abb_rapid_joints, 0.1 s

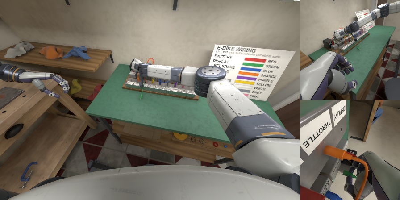R joints 81 6 -100 59 19 -35 10, 793 31 88, 80 -34 -50, 39 92 0, 1, tips 18 35 106, 19 56 108, 6 45 62, -10 44 55, -22 42 50. L joints 76 79 -75 78 142 -84 -45, 466 406 180, -33 -44 -83, -63 76 -15, 24, tips 15 -28 124, 21 -66 125, 4 -66 125, -12 -67 122, -27 -69 109. Torso joints 673. Base. Camera 125 -4 538, 61 -3 -79, -5 -100 0
T_ROB_R: MoveAbsJ [81.0,6.1,-100.2,59.0,18.9,-35.3,10.1], vmax, fine, tool0;
T_ROB_R: g_MoveTo 1.1;
T_ROB_R: Set_thumb [17.7,34.7,106.0];
T_ROB_R: Set_index [18.5,56.2,107.8];
T_ROB_R: Set_middle [6.1,45.3,62.4];
T_ROB_R: Set_ring [-10.5,43.6,55.2];
T_ROB_R: Set_little [-22.1,42.5,50.3];
T_ROB_L: MoveAbsJ [75.9,78.6,-75.2,78.2,141.7,-84.1,-44.9], vmax, fine, tool0;
T_ROB_L: g_MoveTo 23.8;
T_ROB_L: Set_thumb [15.1,-27.5,124.4];
T_ROB_L: Set_index [21.0,-66.1,125.4];
T_ROB_L: Set_middle [4.1,-66.5,125.0];
T_ROB_L: Set_ring [-12.4,-67.2,121.7];
T_ROB_L: Set_little [-27.4,-68.8,109.3];
Set_torso [673.4];
Set_base [0.0,0.0,0.0];

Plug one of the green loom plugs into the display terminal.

T_ROB_R: MoveAbsJ [80.1,6.7,-99.2,59.7,16.3,-34.9,12.1], vmax, fine, tool0;
T_ROB_R: g_MoveTo 0.0;
T_ROB_R: Set_thumb [18.5,44.2,101.6];
T_ROB_R: Set_index [19.9,47.1,102.5];
T_ROB_R: Set_middle [6.1,45.3,62.6];
T_ROB_R: Set_ring [-10.7,43.8,54.9];
T_ROB_R: Set_little [-21.7,42.4,50.4];
T_ROB_L: g_MoveTo 23.4;
T_ROB_L: Set_thumb [15.2,-27.5,124.4];
T_ROB_L: Set_index [21.0,-66.4,124.7];
T_ROB_L: Set_middle [4.1,-65.8,125.5];
T_ROB_L: Set_ring [-12.4,-67.1,121.7];
T_ROB_L: Set_little [-27.3,-68.6,109.3];
